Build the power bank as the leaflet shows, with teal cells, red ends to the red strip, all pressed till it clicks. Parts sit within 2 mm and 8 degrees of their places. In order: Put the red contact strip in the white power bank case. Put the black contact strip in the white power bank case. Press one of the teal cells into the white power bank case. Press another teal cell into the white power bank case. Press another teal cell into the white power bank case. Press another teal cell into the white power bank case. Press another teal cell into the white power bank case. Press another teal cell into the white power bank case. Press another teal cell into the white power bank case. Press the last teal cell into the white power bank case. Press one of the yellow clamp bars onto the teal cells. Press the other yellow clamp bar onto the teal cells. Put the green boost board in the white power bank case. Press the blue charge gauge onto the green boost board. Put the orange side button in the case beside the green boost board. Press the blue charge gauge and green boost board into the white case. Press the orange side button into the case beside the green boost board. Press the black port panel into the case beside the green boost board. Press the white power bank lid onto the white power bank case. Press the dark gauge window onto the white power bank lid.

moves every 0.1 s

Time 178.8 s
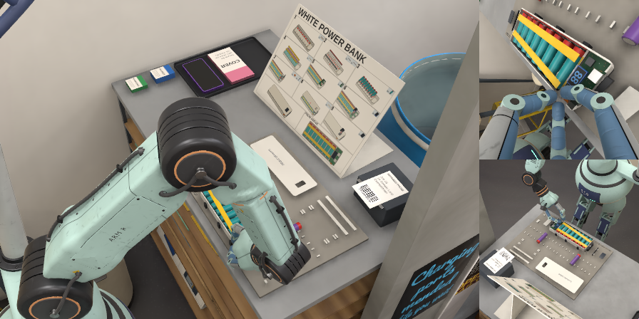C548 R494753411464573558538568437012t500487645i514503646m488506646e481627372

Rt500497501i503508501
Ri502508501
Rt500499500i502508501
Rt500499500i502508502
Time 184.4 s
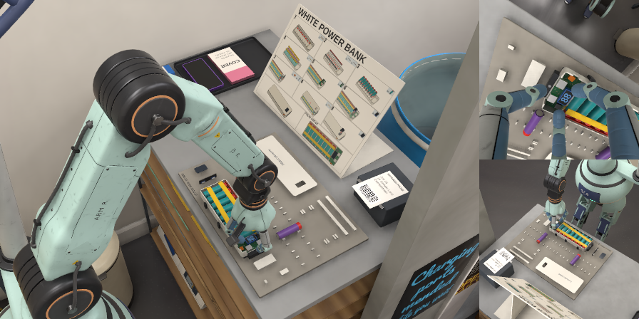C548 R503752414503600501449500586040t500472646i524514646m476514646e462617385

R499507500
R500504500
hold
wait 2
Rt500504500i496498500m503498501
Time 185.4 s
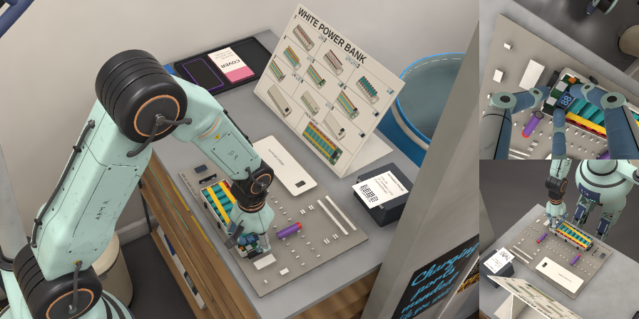C548 R503753414505600502449500586033t500477646i522513647m478513647e462617385

Rt500503499i494497498m505497498
Rt500509496i485491494m512493494
Rt500514493i477487489m519489489
Rt500507497i485492493m512494494
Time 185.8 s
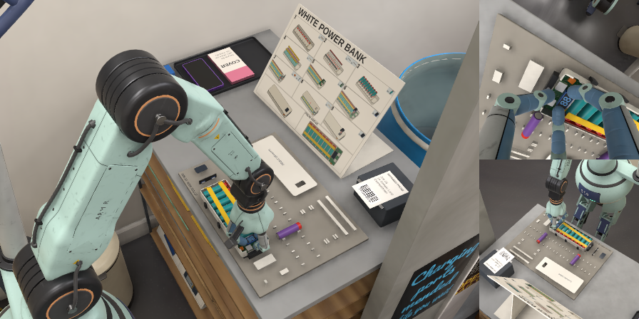C548 R503753414504600502449500586019t500488642i519509646m482508645e462617386

Rt500498501i490496496m508497497
Rt500492504i494499498m505500499
Rt500494503
hold
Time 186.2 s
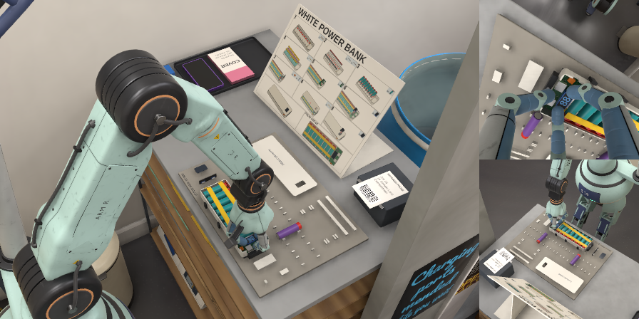C548 R503753414504600502449500586022t500484644i519510646m482508645e462617385

hold
R502501500
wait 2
R503501501
hold
R503501501
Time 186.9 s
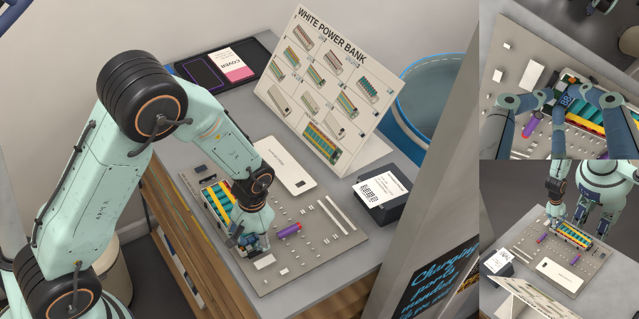C548 R504753414504600502449500586023t500483645i521510646m484509645e463618386

hold
hold
R501501500501500498500
R500501499502500496500
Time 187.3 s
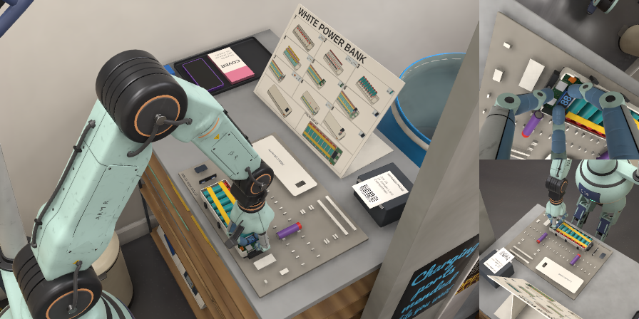C548 R504753414506600503449500586023t500483645i521510646m484508645e462617386

R499502499503500496500
R499502499502500496500
Rt500501499i491497497m505499498
hold
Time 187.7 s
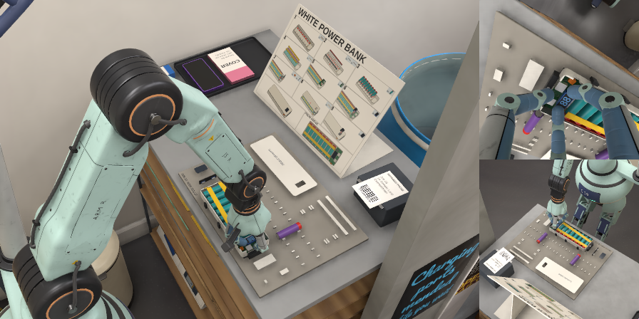C548 R503754414510599505449501586022t500484644i520510646m483508645e461616385

Rt500501499i491496497m506498497
Rt500502499i490496496m508497497
R501501499501500499500i489495496
R501502499502500498500t500503499i488495495m510496496
R500502499502500497500t500503499i487494495m511496495
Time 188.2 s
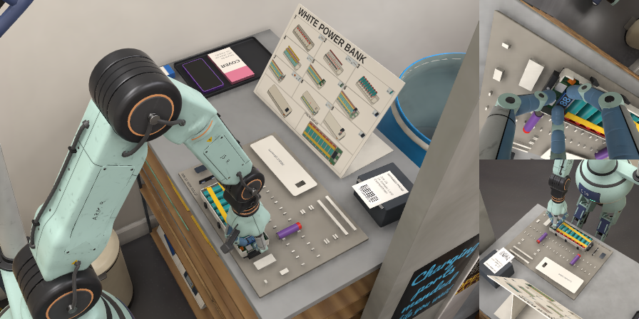C548 R503754414512599507449500586020t500487643i519509645m483508645e461616384

R501503499502501496500t500503499i486494494m512495494
R501503499502501496500t500503499i485494494m513495494
Ri485493493m514494493
Rt500502499i484493493m516494493
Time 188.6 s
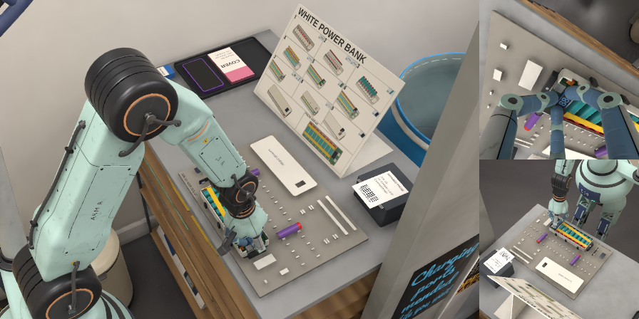C548 R502754414515598509449500586016t500490642i517507644m482507645e459615384

Rt500490504i500503502m501504501
Rt500490505i500503503
Rt500486504i505507503m496508502
R503502500498500502500m495508501
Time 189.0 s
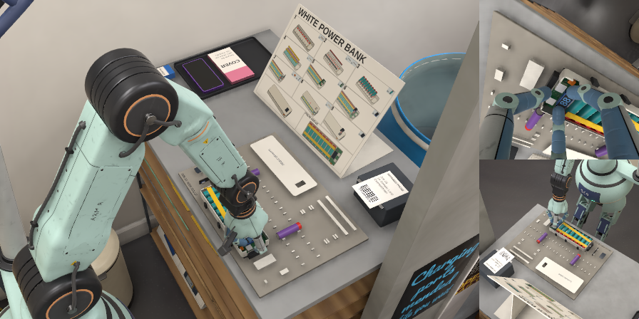C548 R503753414515598509449500586028t500477647i519510646m481511647e459615384

R503500501496500505500t500495500i505506501m494507501
R502498501497500504500i505505501m497502500
R500496500i503504501m500498500
R500493500
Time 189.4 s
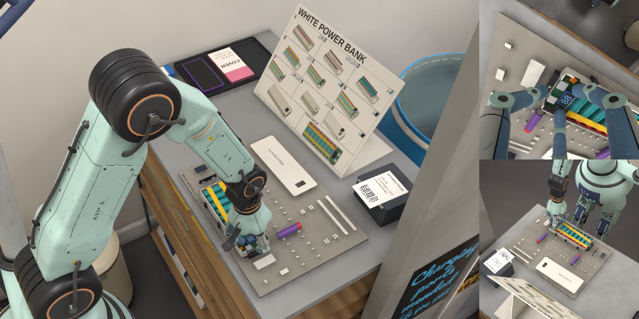C548 R503752414510599506449500586038t500475646i524515648m477514647e460616384

R500491500i499499499
Ri498497499
hold
R500500500
hold
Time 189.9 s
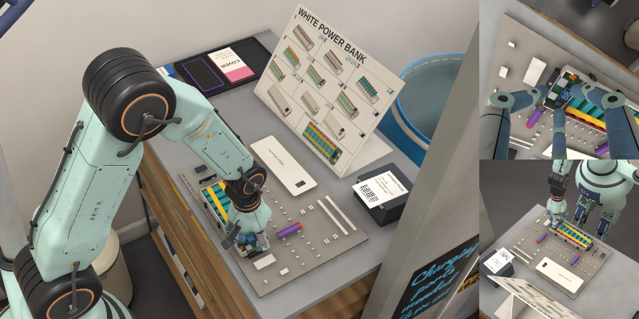C548 R503750414510599506449500586035t500474646i522513647m478513647e459615383

R500500500500501500500
R499499501502507502500
R499498502503515504500
R499498503505524506500
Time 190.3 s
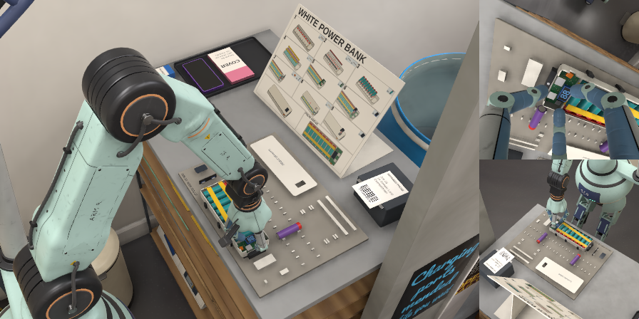C548 R503750414508599507459497591035t500474646i522513647m478513647e459615383

R498500504506531507500
R497500505505534508500
R498500505505534509500
R498501505504534510500
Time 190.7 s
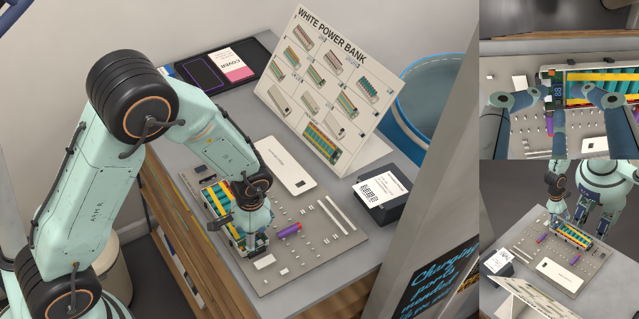C548 R502750417501599512508488599035t500474646i522513647m478513647e460615382

R498501504504532510500
R498501503503526508500
R499500503502519506500
R499500502501510504500
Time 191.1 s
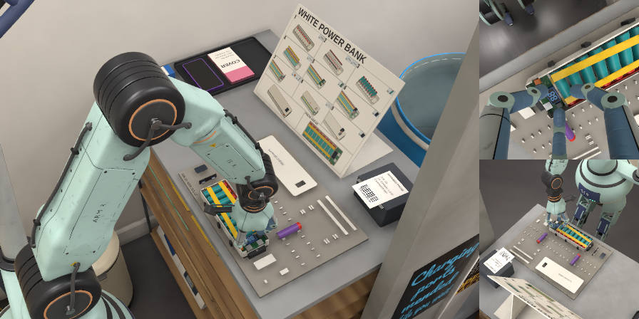C548 R501750418495598517548488587035t500474646i522513647m478513647e462616382

hold
R500500500500500500500
hold
hold
R500507500
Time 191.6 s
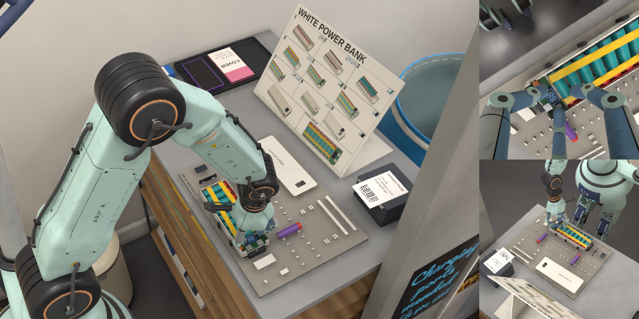C548 R501750418494598517550488586035t500474646i522513647m478513647e462616382

R500512500
R500509500
R500503500499499500500
hold
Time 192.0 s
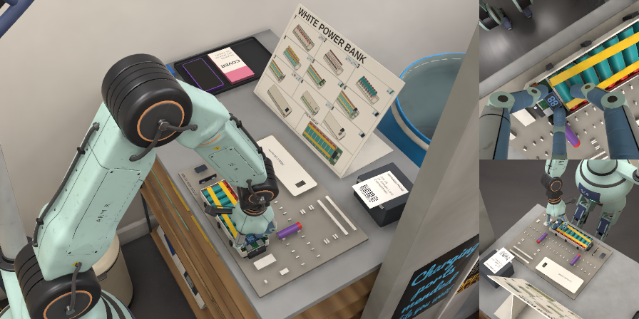C548 R501753418494599516549489586034t500474646i522513647m480512646e464618384

Rm497501501
Rt500504500i495497500m502498501
R500501501498500500500
R499501501496500498500t500499500i495497500m498500501
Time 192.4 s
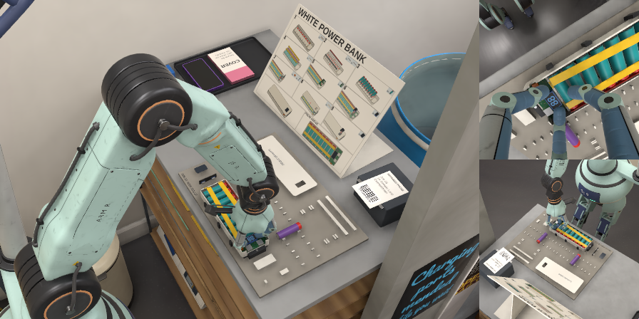C548 R501753418495599514549490586029t500476647i518511647m482511646e464618384

R499502501495500497500t500506498i493496497m505496498
R499502501495500498500m506496497
R500502501497500499500t500507498
hold
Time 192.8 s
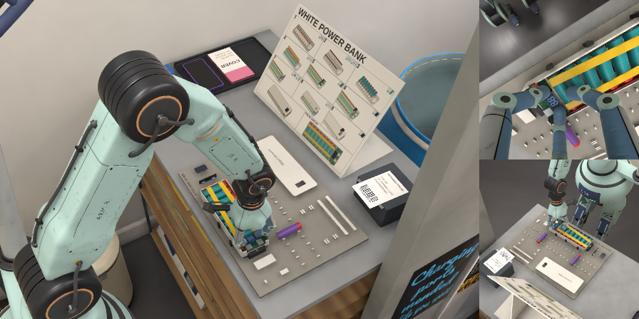C548 R501753419498600509549493587026t500477646i517510646m483511646e463618386

hold
R500502500497500499500t500505498i495497498
R500502500495500497500
R499502501494500496500
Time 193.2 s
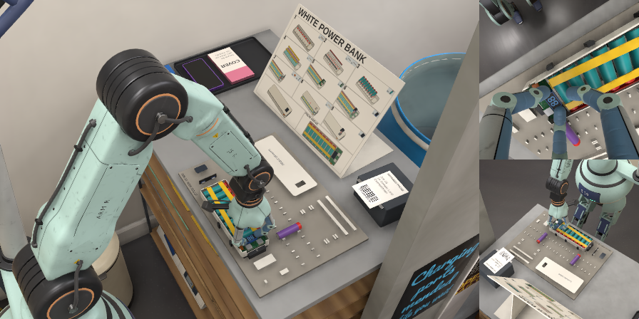C548 R500753419501600505549495587026t500477646i517510646m483511645e462618386

R500502500495500497500
R500502500496499498500
hold
R501503499
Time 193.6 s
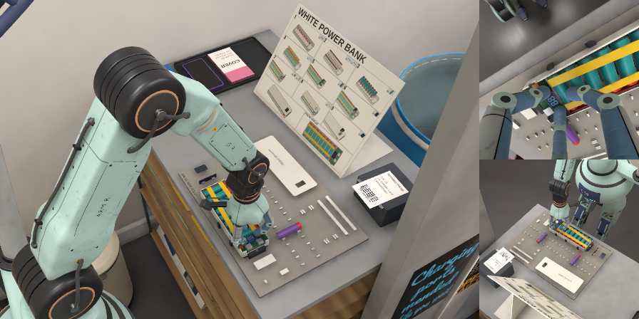C548 R500753419503600501549498587025t500478646i517510646m484511645e461618388

R501503499500500500500
hold
hold
R500503499497500499500
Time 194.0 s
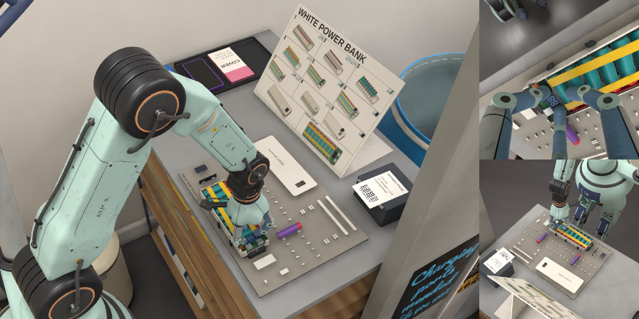C548 R500753419503600501549498587025t500478646i517510646m484511645e461618388

R500503499495500498500
R500503500494500497500
R501503499495500497500
R501503499497500498500
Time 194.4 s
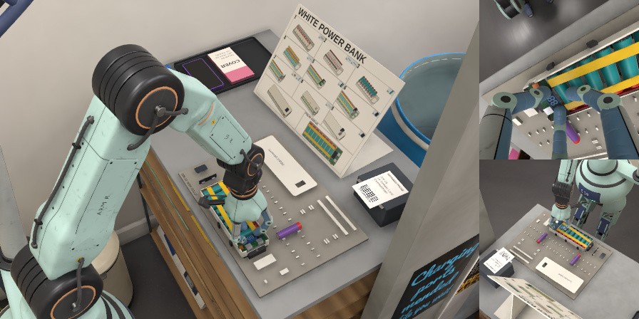C548 R500753419507600495549501587024t500478646i517509645m484511645e461618390

R501503498498500499500
R501503498
hold
Rt500504499i494497498m504496498
R501503497502500501500t500505499m506495498
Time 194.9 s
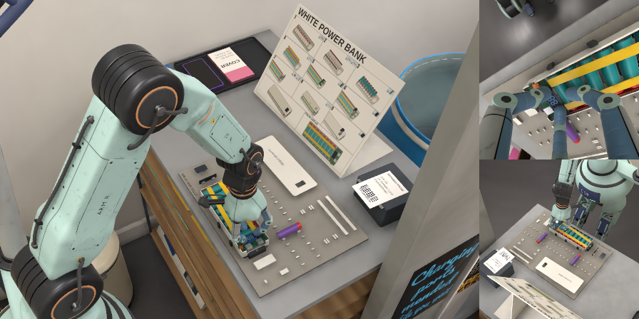C548 R500753419507600494549502587023t500479645i517509645m484511645e460618390

R501503497504500503500t500505498i492496497m507494497
R502503497505499504500t500506498i491495496m508494496
R502502498506499503500i490494495m509493495
R501502498504500502500t500506498i488493495m510493495
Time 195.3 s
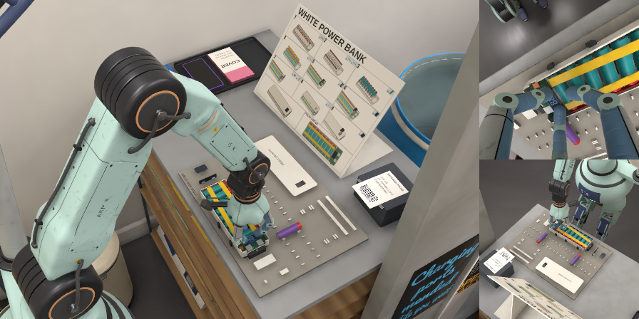C548 R500753419502600502549497587022t500481645i517509646m484511646e462618387

Rt500507497i488493494m511492494
Rt500508497i487492493m512492493
Rt500508496i486492492m513491492
hold
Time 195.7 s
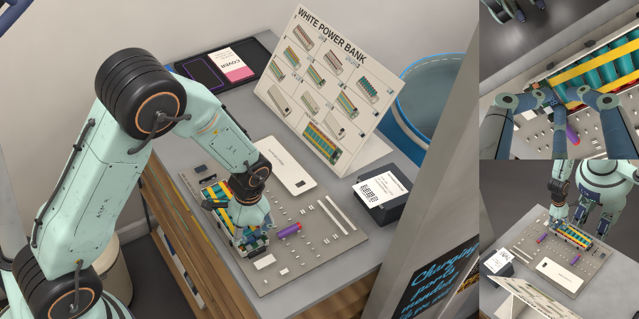C548 R500753419501600503549497587022t500482645i516509646m484511645e462618387

Rt500505498i490495495m509493495
Rt500498501i500500499m500498499
Rt500493502i506503501m494502501
Rt500492502i507504501m493503501
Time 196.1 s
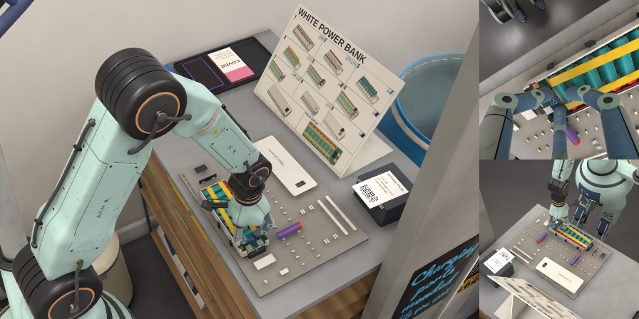C548 R500753419501600503549497587024t500481645i517510645m483511645e462618387

Rt500491502m492503501
Rt500493502m496502501
Rt500498500i504503501m497501501
Rt500501500i505503502
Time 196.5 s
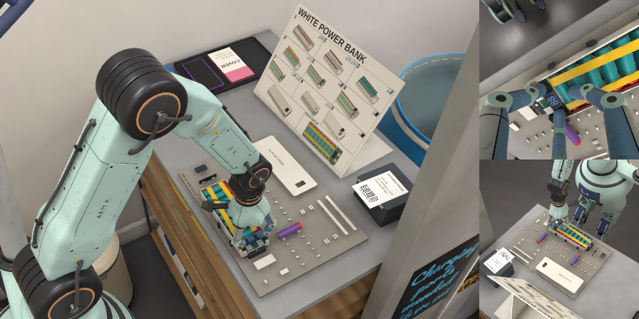C548 R501753419501600503549497587036t500471647i520511645m478513646e462618387

R500500500
R500498500i506504502
R500494501t500501500m498501501
R499492501m500500501
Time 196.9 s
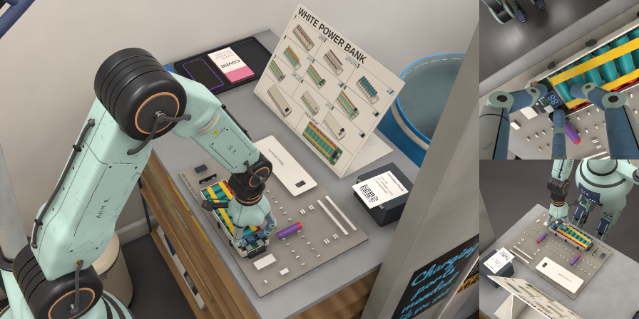C548 R501752419501600503549497587039t500473647i524514647m476514647e461617387

R499494500i501500500m501500500
Ri498499500
hold
hold
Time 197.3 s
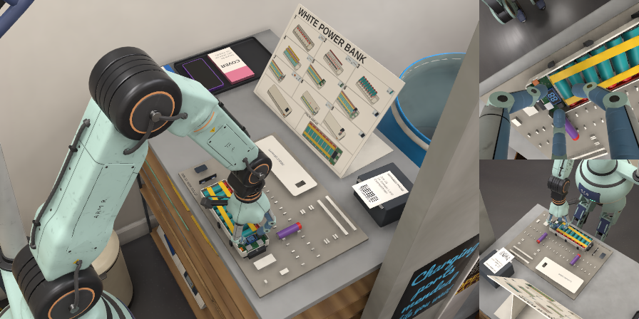C548 R500750419501600503549497587038t500474647i524514647m477514647e460616386

R501499499500493499500
R502497497499484499500
R502498496499475499500
R503499495499469498500
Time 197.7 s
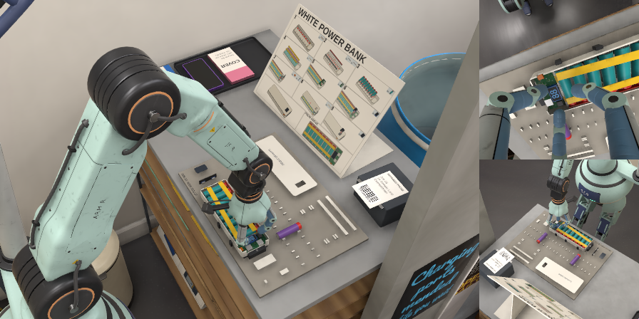C548 R501750418502600503528497596038t500474647i524514647m477514647e460616385

R503500494499466498500
R503500494499465498500
R503500495498465498500
R503499495498467498500
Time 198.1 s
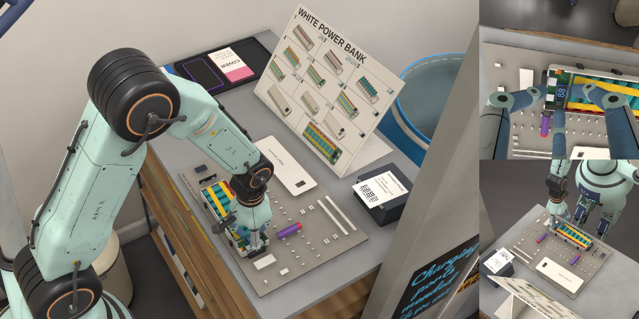C548 R502750415503600503477498597038t500474647i524514647m477514647e460616384

R503499496499474498500
R502500497499481499500
R501500499499490499500
R500500500
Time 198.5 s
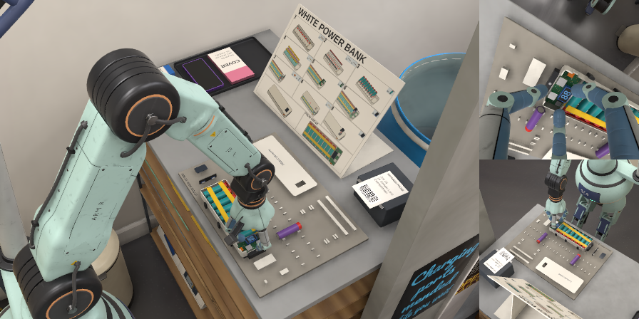C548 R503749414504600502449500586038t500474647i524514647m477514647e460616384

hold
hold
R500505500501500500500
R500509499
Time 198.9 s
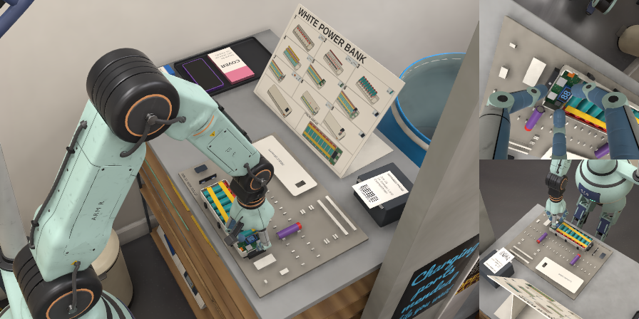C548 R503750414505600503449500586038t500474647i524514647m477514647e460616384

R500510499
R500508500501501499500
hold
R500501500500500500500
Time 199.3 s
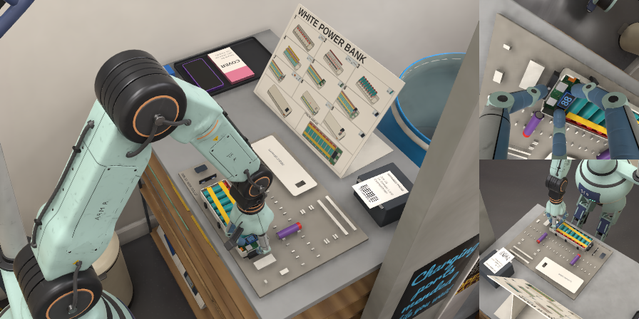C548 R503753414506600504450499586038t500474647i524514647m477514647e462617385

hold
Rm500499500
Rt500505500i495497499m504497500
hold
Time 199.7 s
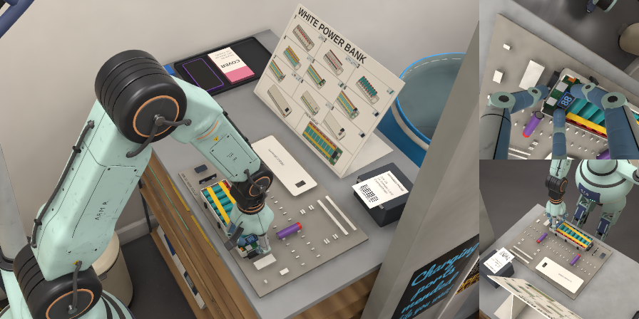C548 R503753414505600504449499586034t500476647i522513647m479513647e462617385

Rt500505500i498498500m504497500
Rt500501499i497498499m502499499
Rt500504498i492496497m505497497
Rt500507496i488493494m509495495
Rt500507497i488493494m510494495
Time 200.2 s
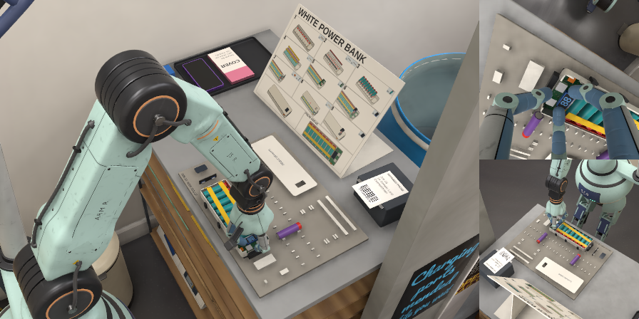C548 R503753414505600504449499586024t500482645i520511646m482510645e462617385

Rt500502499i491495496m507497498
Rt500498501i493497498m505498499
hold
Rt500497501i495499498m503500499
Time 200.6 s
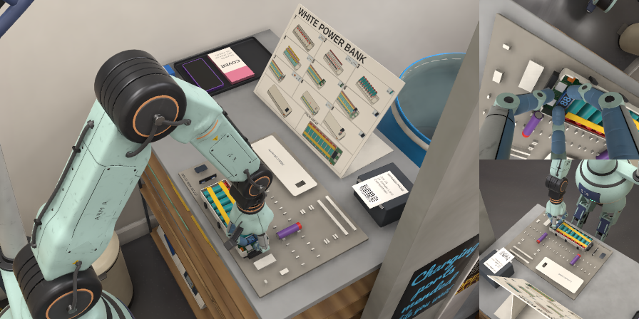C548 R503753414505600504449499586023t500483644i519510646m482509645e462617385

hold
hold
Rt500501500i493498498m504498499
Rm504498499
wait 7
R501500500
R500499500
R500498500
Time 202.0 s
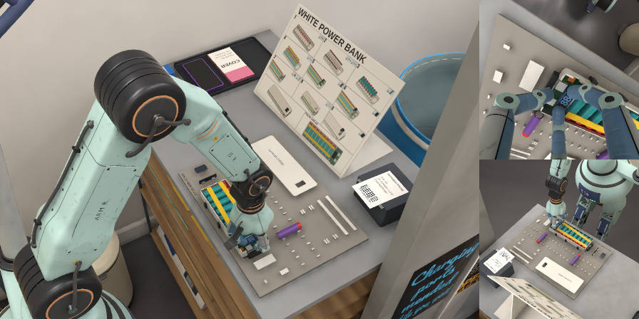C548 R503753414505600504449499586023t500483644i519510646m483509645e462617385

R500497500
hold
Rt500501500i493498498m506498498
Rt500502500i492497497m507498497
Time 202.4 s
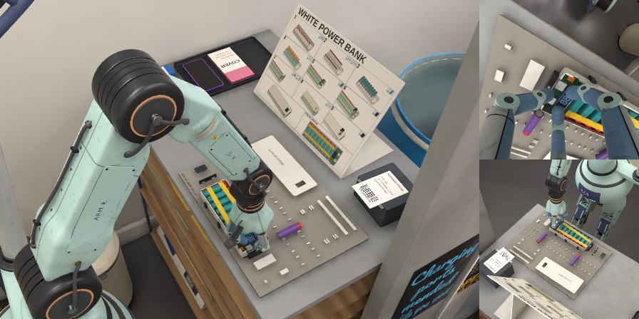C548 R503752414505600504449499586021t500484644i518509646m482508646e461617384

Rt500503499i491496496m508497496
Rt500495502i500502501m500502501
R501501500m500503501
Rt500495502
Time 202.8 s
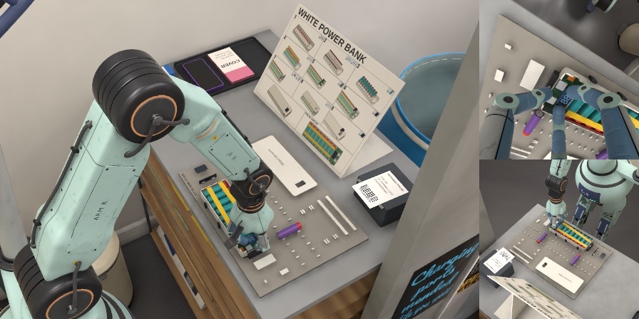C548 R503752414505600504449499586025t500480646i519510646m483510646e461617385

R500501500i499502501
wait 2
Ri499502500
Rt500494500i505505500m494503500
Rt500493500i507507500m493503500
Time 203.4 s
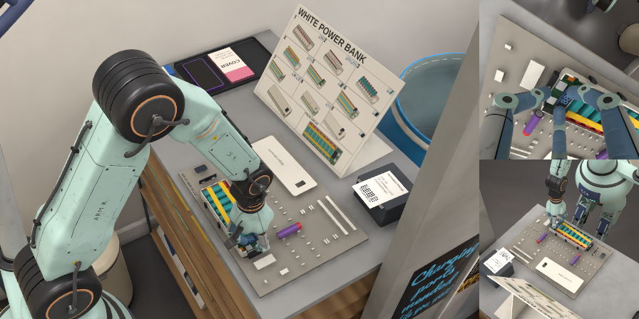C548 R503752414505600504449499586028t500478646i519511647m481511646e461617385

Ri507506500
Ri504502500
Ri501499500
R500498500
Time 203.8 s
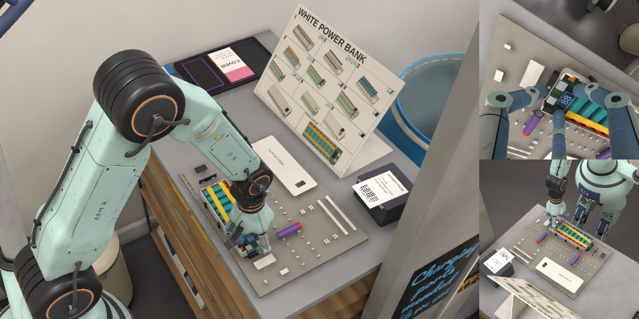C548 R503753414505600504449499586041t500473646i525516647m476514646e461617385

R500496500
R500493500i499499500
R500490500
R500489500
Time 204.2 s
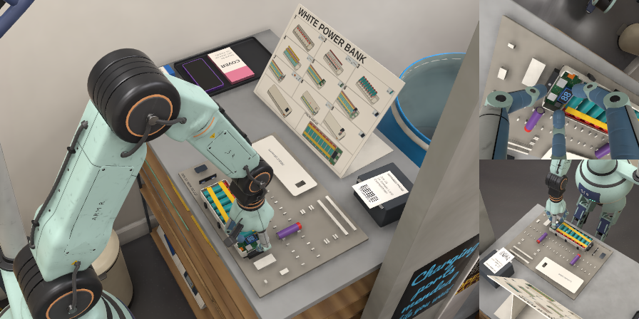C548 R503750414505600504449499586040t500472646i524514647m476514646e460615383

R500491500
R500494500
hold
hold
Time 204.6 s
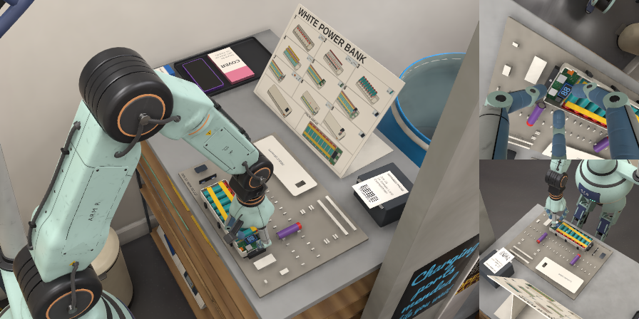C548 R503747414505600504449499586040t500472646i524514647m476514646e458614382

hold
Rt500497501i503501501m498502501
Rt500484505i514508504m487508504
Rt500467505i530517504m470517504
Rt500459501i539523500m460523500
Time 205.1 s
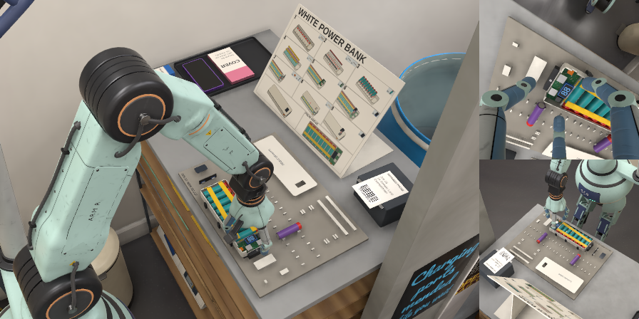C548 R503747414505600504449499586088t500448652i545526652m456526651e458614382

Rt500465496i533519496m467519496
Rt500477495
hold
hold
